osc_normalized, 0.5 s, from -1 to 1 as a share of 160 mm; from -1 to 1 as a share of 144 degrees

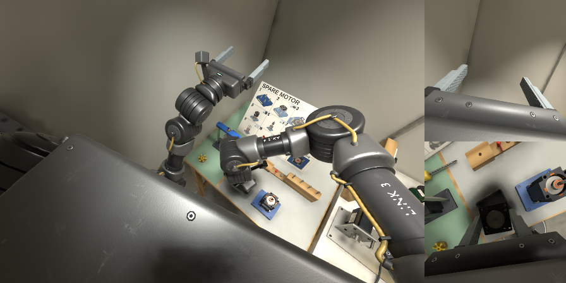R 376 5 112, 30 -16 -94, -49 -87 -1, 56. L 544 138 522, 93 -30 20, -32 -95 7, 110. Base. Camera 112 31 771, 48 24 -85, 44 -90 0

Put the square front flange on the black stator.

[-0.082, -0.366, 0.175, 0.002, 0.002, -0.235, 0.16, 0.000, 0.000, 0.000, 0.000, 0.000, 0.000, -1.00, 0.000, 0.000, 0.000]
